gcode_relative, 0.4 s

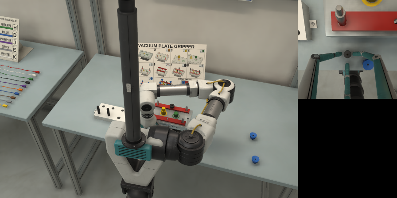R 318 17 16, 9 -1 -100, -58 -81 -4, 41, tips 0 -28 200, 23 14 200, -23 13 199. Base. Camera -662 -225 1246, 71 17 -68, 22 -98 -2

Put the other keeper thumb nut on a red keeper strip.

G91 G1 X-4.0 Y0.6 Z20.6 A0.2 B1.9 C-1.5 S40.7
M100 (thumb) 0.0 1.1 0.0
M100 (index) -0.1 -1.0 0.1
